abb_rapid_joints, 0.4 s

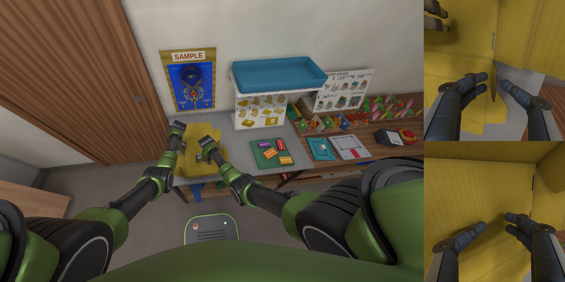R joints -24 20 59 -12 -84 -66, 530 23 806, -1 46 -89, -3 89 46, 31, tips 0 -22 143, 12 26 146, -12 26 146. L joints -9 29 52 -29 -88 -76, 621 165 847, 1 -17 -98, -3 98 -17, 23, tips 0 20 145, 12 -20 146, -12 -20 146. Torso joints 733. Base. Head -6 57. Camera 98 -6 1725, 54 -5 -84, -10 -99 0
T_ROB_R: MoveAbsJ [-24.3,20.2,59.2,-11.8,-84.0,-65.8], vmax, fine, tool0;
T_ROB_R: g_MoveTo 31.4;
T_ROB_R: Set_thumb [0.0,-22.3,142.7];
T_ROB_R: Set_index [11.5,26.0,146.3];
T_ROB_R: Set_middle [-11.5,26.4,146.2];
T_ROB_L: MoveAbsJ [-9.1,29.4,52.0,-29.4,-88.0,-76.2], vmax, fine, tool0;
T_ROB_L: g_MoveTo 23.1;
T_ROB_L: Set_thumb [0.0,20.5,145.3];
T_ROB_L: Set_index [11.5,-19.7,146.3];
T_ROB_L: Set_middle [-11.5,-19.7,146.3];
Set_torso [733.0];
Set_base [0.0,0.0,0.0];
Set_head [-5.8,57.3];

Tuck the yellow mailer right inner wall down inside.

T_ROB_R: MoveAbsJ [-24.0,20.5,56.0,-11.2,-81.3,-65.9], vmax, fine, tool0;
T_ROB_R: g_MoveTo 66.5;
T_ROB_R: Set_thumb [0.0,-57.0,145.9];
T_ROB_R: Set_index [11.5,26.6,146.3];
T_ROB_R: Set_middle [-11.5,26.9,146.1];
T_ROB_L: MoveAbsJ [-9.1,29.9,51.1,-29.4,-87.8,-76.0], vmax, fine, tool0;
T_ROB_L: g_MoveTo 14.3;
T_ROB_L: Set_thumb [0.0,15.1,145.3];
T_ROB_L: Set_index [11.5,-15.7,146.3];
T_ROB_L: Set_middle [-11.5,-15.7,146.3];
Set_torso [731.6];
Set_base [0.0,-0.1,0.0];
Set_head [-5.6,57.3];
